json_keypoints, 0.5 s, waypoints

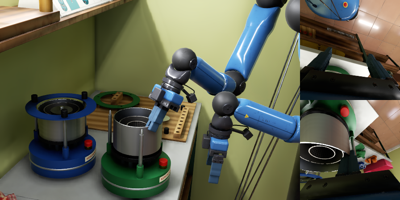R 478 231 231, 37 31 -87, -64 77 0, 4. L 282 235 100, 6 0 -100, 0 100 0, 94. Base. Camera 429 1271 719, 5 -93 -36, -100 -8 5
{"right": {"points": [433.2, 193.1, 335.5, 485.7, 221.6, 230.7, 470.3, 239.8, 230.7]}, "left": {"points": [274.7, 234.9, 219.5, 281.8, 292.1, 99.8, 281.5, 178.1, 99.6]}, "base": [0.0, 0.0, 0.000]}

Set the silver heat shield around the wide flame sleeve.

{"right": {"points": [431.9, 193.1, 326.4, 483.5, 222.7, 221.7, 470.5, 238.2, 221.6]}, "left": {"points": [274.5, 234.7, 219.6, 281.7, 292.0, 99.9, 281.3, 178.0, 99.7]}}
